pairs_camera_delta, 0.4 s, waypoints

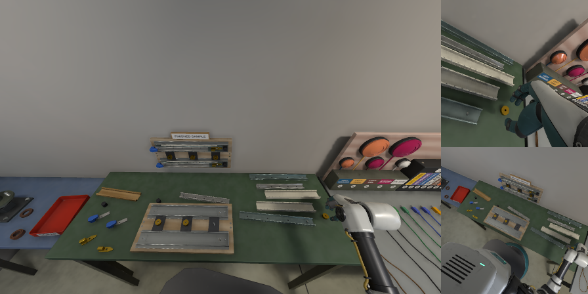R 481 286 639, 0 77 64, 32 -61 73, 35, tips 15 21 124, 24 72 125, 6 72 125, -10 40 66, -22 39 59. Base. Camera 698, 0 -77 -64

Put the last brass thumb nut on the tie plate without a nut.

position x=+6 y=+33 z=+41 rotation rx=+0.0 ry=+1.9 rz=+1.4 grip=-1 thumb thumb_x=+0 thumb_y=+0 thumb_z=+0 index index_x=+0 index_y=+0 index_z=+0 middle middle_x=+0 middle_y=+1 middle_z=+0 ring ring_x=+0 ring_y=+0 ring_z=-1 little little_x=+0 little_y=+0 little_z=+0 | base forward=+0 left=+0 turn_left=+0.0
